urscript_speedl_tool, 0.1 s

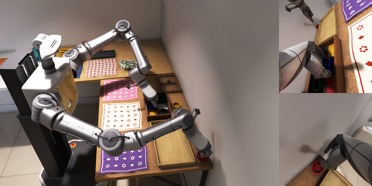R 290 934 694, 30 94 16, 46 0 -89, 17, tips 15 27 134, 17 73 135, 7 47 81, -11 43 71. L 48 979 1098, 23 96 17, -59 0 81, 29, tips 13 -18 134, 17 -78 135, 7 -48 68, -11 -46 60. Base. Camera 1805, -2 63 78, 100 4 0

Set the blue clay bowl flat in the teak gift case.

speedl(in_tool([0.000, 0.000, 0.000, 0.00, 0.00, 0.00]), a=5) # right
rq_move(213) # right
set_thumb([0.000, 0.000, 0.000]) # right
set_index([0.000, 0.000, 0.000]) # right
set_middle([0.000, 0.000, 0.000]) # right
set_ring([0.000, 0.000, 0.000]) # right
speedl(in_tool([0.005, 0.000, 0.001, 0.00, 0.00, 0.00]), a=5) # left
rq_move(223) # left
set_thumb([0.000, 0.000, 0.000]) # left
set_index([0.000, 0.000, 0.000]) # left
set_middle([0.000, 0.000, 0.000]) # left
set_ring([0.000, 0.000, 0.000]) # left
set_base([0.000, 0.000, 0.00])
